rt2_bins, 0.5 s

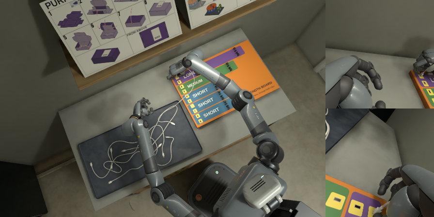R 727 -350 37, 4 6 -100, 65 76 7, 18, tips 17 22 108, 26 71 109, 6 44 75, -13 40 66. L 705 -95 118, -36 -68 -64, -93 33 18, 9, tips 17 -29 108, 26 -64 109, 6 -44 75, -13 -40 67. Base. Camera 325 154 1508, 22 -19 -96, -78 -62 -5

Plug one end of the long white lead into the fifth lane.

0 115 131 160 128 128 128 187 128 124 128 129 132 128 128 128 128 128 128 128 85 150 122 179 93 97 231 128 128 128 128 128 128 128 128 128 128 128 128 128 128 128
